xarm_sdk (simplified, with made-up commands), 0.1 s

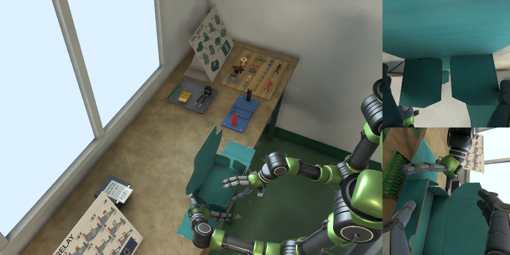R 498 73 928, 71 61 -35, 27 22 94, 119, tips 0 -69 145, 12 68 147, -12 68 147. L 569 113 837, -3 -85 -52, 99 -11 12, 126, tips 0 103 127, 12 -102 129, -12 -102 129. Base. Camera 249 864 2243, 32 -58 -75, -88 -48 0
right.set_servo_cartesian([497.7, 72.6, 927.7, 110.4, -0.5, 130.4])
right.set_gripper_position(805)
right.move_thumb(0.0, -68.7, 144.9)
right.move_index(11.5, 67.9, 146.8)
right.move_middle(-11.5, 67.6, 146.8)
left.set_servo_cartesian([568.9, 113.2, 836.8, 167.2, 57.4, 72.9])
left.set_gripper_position(850)
left.move_thumb(0.0, 103.0, 126.6)
left.move_index(11.5, -102.0, 129.0)
left.move_middle(-11.5, -102.1, 128.9)
base.move(0.0, 0.0, 0.0)

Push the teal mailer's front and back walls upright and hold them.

right.set_servo_cartesian([497.8, 72.6, 928.0, 110.2, -0.5, 130.4])
right.set_gripper_position(796)
right.move_thumb(0.0, -67.8, 145.4)
right.move_index(11.5, 67.3, 146.9)
right.move_middle(-11.5, 67.3, 146.8)
left.set_servo_cartesian([568.7, 110.4, 836.4, 167.4, 57.4, 74.9])
left.move_thumb(0.0, 102.7, 127.2)
left.move_index(11.5, -102.3, 128.7)
left.move_middle(-11.5, -102.4, 128.6)
